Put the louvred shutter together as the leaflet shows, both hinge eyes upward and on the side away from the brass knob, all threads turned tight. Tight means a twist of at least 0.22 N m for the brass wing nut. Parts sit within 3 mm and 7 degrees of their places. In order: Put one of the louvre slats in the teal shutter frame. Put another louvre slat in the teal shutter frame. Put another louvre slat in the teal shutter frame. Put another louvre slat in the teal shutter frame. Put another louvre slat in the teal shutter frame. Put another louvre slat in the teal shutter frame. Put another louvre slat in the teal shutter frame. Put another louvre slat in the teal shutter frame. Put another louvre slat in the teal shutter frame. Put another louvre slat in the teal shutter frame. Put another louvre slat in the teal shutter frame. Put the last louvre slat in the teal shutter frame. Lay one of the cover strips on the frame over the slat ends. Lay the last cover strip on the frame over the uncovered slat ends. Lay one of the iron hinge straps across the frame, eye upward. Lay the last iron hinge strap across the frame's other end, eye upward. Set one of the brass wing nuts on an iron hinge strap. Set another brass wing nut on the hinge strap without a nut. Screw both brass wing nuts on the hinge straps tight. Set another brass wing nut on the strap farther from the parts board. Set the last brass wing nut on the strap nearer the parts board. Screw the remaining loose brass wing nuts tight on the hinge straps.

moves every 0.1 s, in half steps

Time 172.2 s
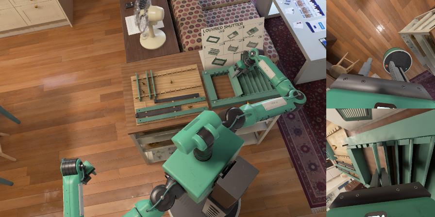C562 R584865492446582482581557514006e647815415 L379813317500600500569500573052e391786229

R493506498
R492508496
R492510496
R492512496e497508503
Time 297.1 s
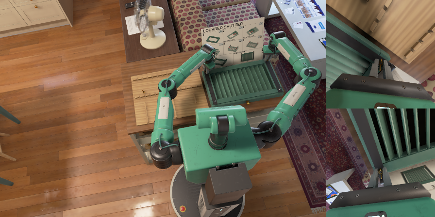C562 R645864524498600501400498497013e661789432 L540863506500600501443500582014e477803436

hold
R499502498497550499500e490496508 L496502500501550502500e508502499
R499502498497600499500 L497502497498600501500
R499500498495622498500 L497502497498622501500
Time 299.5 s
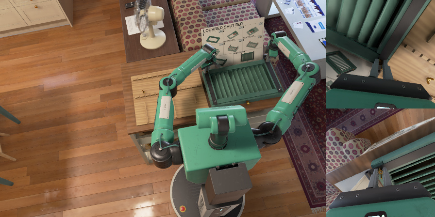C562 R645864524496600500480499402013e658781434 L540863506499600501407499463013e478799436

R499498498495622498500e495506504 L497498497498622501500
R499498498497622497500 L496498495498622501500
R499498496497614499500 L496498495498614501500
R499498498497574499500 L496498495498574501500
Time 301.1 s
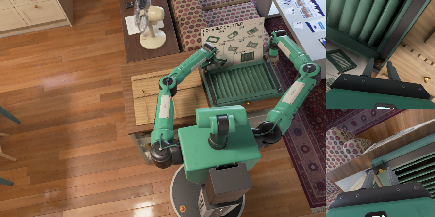C562 R645862524496600500493500400039e659782434 L539861506498600501413498451039e478798436

R497496497504376500500 L497496497502378499500
R497498497503378501500 L499496496502378499500
R499496496503380501500 L500498496502378499500
R499496498505378502500 L499498496503378501500
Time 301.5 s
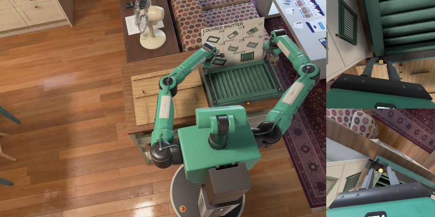C562 R645862524497600498581501441039e659784434 L539861506498600500495500400039e478798436

R500496496505378502500e493508509 L499498496501378502500
R499496496504378500500 L499498496502378499500e509514496
R499496496504378500500 L499498496502378499500
R497498499504378500500 L497500497502378499500
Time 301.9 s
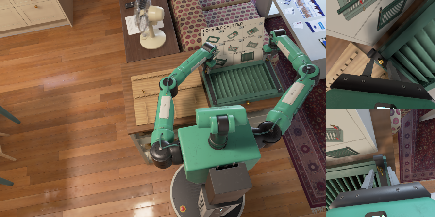C562 R645862524498600497596502527039e659785434 L539861506499600499575500434039e478800436

R499498498504380500500 L499498496503378501500
R499498498504378500500 L499498496503378501500
R500496496504378500500e497504503 L499498496502378499500
R499496496503380501500 L499498496502380499500
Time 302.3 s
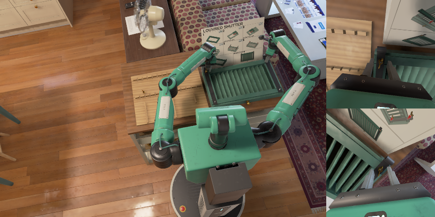C562 R645862524500600499539501592039e660786434 L540861506500600499598501518039e478800436

R499496498503378501500 L499496496502380499500
R497498499503378503500 L499496498502378499500
R499498498505378502500 L497498499500376500500
R499496496504380500500e497502503 L497498497501378502500
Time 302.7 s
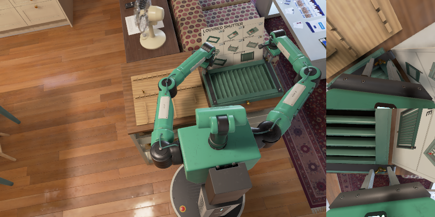C562 R645862524499600500453499588039e661788433 L540861506500600499548500588039e477801436

R499496496504378500500 L499498496503378501500
R497496499504378500500 L499498496502380499500
R497498499503380501500 L497500497502380499500
R497498499503386501495 L497500497500386500495
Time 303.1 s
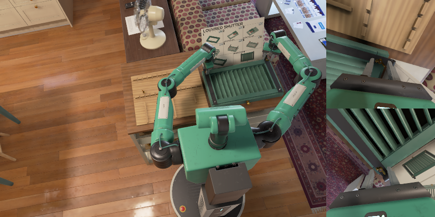C562 R645862524498600501402498519038e661788432 L540861506500600501462499593038e477801436

R499506496502428499500 L499508496500426500500
R499514496502472499466 L499514496500472500467
R499510496 L499510496
R499502498
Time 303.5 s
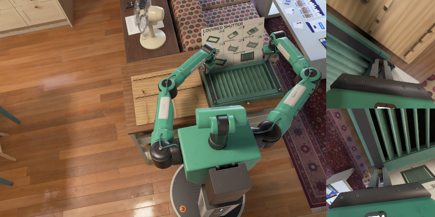C562 R645864524498600502400498497012e661790432 L540863506500600501443499582013e477802436

hold
R499502498499510498500 L496502500500508500500
R499502498497550499500e491496510 L497502499500550500500
R501502497497596499500 L497502499500596500500
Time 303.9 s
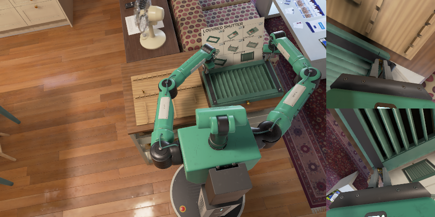C562 R645864524498600501402498521012e661789433 L540863506500600501464499593012e477802436

R501502497496618500500 L497502499500618500500
R501502497496622500500 L497502499498622501500
R499502498496624500500 L497502497498624501500
R499502498495624498500e487496511 L497502497498624501500e507500497
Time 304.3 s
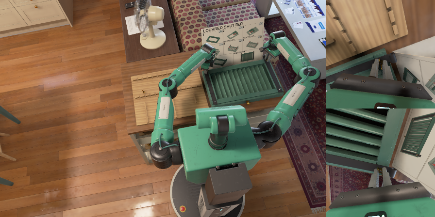C562 R645864524499600500445499583012e660789433 L540863506500600500539500592012e478801436

R499502496495624498500 L497502497498624501500
R499502498497624497500 L497502497498624501500
R499502498497624499500 L497502497498624501500
R499502498497626499500 L497502497497626499500
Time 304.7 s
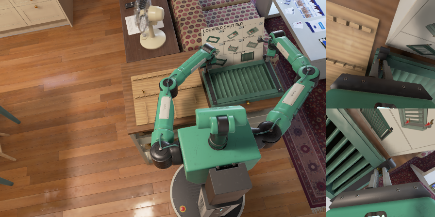C562 R645864524499600499541502591012e659788434 L540863506499600499599501516013e478801436

R499502498496624500500e488498509 L497502497497626499500
R499502498495624498500 L497502497498624501500
R499502498497624497500 L495502498498624501500
R497502499497624497500 L495502498498624501500
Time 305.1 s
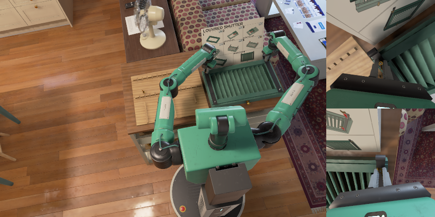C562 R645864524498600498597503525012e659787435 L540863506499600499574500432013e479800436

R497502499497624497500e490496508 L495502498498624501500
R499502498495624498500 L495502498498624501500
R500502500496624500500 L495502498498624501500
R500502500497624499500 L496502500498624501500
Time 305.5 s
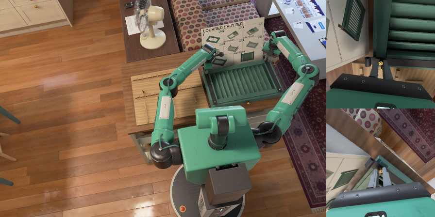C562 R644864524496600498580502440012e658786435 L540863506498600500494500400012e479800436

R500502500497624497500 L496502500498624501500
R500502500495624498500e491494505 L496502500498624501500
R500502500495624498500 L496502500498622501500
R500502500495624498500 L496502500498624501500
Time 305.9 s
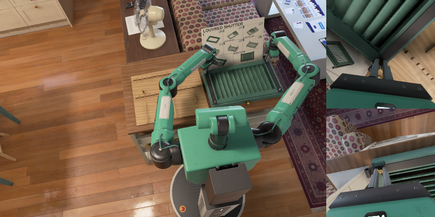C562 R644864524496600500503500400012e659784434 L540863506499600501418500443012e478799436

R499502498495624498500 L496502500499624503500
R499502498495624498500e491488504 L496500500499624503500
R499502498495624498500 L496500500498624501500
R499502498495616498500 L496500500498618501500
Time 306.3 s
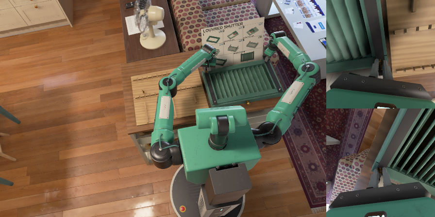C562 R644864524497600501424498434012e658781434 L540863506499600501404499528013e478799436

R499502498497574499500 L496500500500574500500
R499500498500530500500 L496500500501530502500
R499500498500508500500
hold
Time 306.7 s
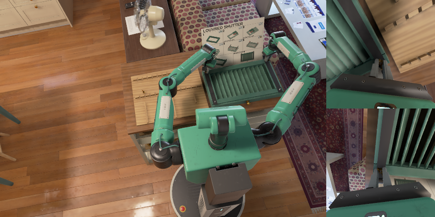C562 R645864524497600501412498453012e658781434 L540863506499600501413499548012e478799436

hold
R499492498500500500527 L496492500502500499527
R499484498500492500500 L496484500502492499500
R499484496502452499500 L497484497501452502500
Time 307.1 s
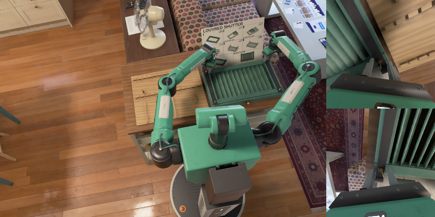C562 R645862525497600501415498447039e658780434 L539861506499600501409499542039e477798436

R498490494503406501500 L498492494501406502500
R499496496503384501500 L500496496502384499500
R499498498504378500500 L499498498502380499500
R497498497504378500500 L497498497502378499500
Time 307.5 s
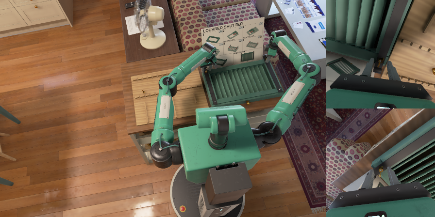C562 R645862524496600500483499401039e659782434 L540861506498600500408499461040e478798436

R499496496504380500500e492508507 L496498495503378501500
R499496496504378500500 L499498496503378501500
R499496496505378502500 L499498496502378499500
R499498496503378501500 L499498496502378499500e512512498
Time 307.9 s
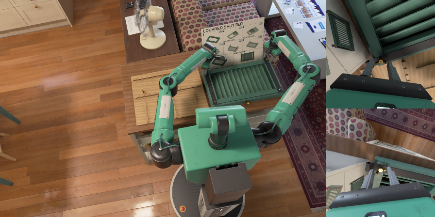C562 R645862524496600499557501418039e659784434 L539861506498600500463499407040e478798436

R499498498504378500500 L499498496502378499500
R497496497504378500500 L499498496502378499500
R499496496504378500500e493506505 L497498497502378499500
R499496496504378500500 L499498496502378499500
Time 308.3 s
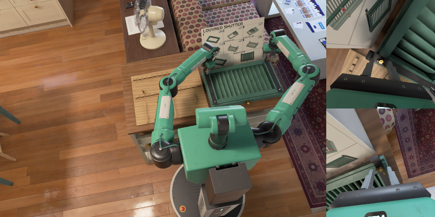C562 R645862524498600498600502494039e659785434 L539861506498600499549500413040e478799436

R499496498504380500500 L499498496502380499500
R501498497503378501500 L499498496501378502500
R499498498503378501500e492508507 L499498496501378502500
R499498498503378503500 L500498496502378499500
